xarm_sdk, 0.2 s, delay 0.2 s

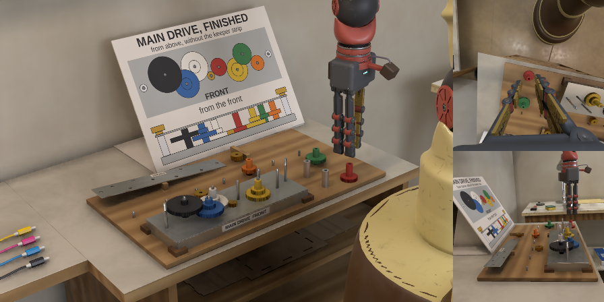R 403 -357 96, 0 0 -100, 6 100 0, 31. Camera -222 885 732, 54 -72 -43, -81 -59 -3
arm.set_servo_cartesian([403.2, -357.4, 96.0, 179.8, -0.1, 176.7])
arm.set_gripper_position(202)

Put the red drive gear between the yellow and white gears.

arm.set_servo_cartesian([402.8, -357.2, 89.2, 180.1, -0.1, 176.6])
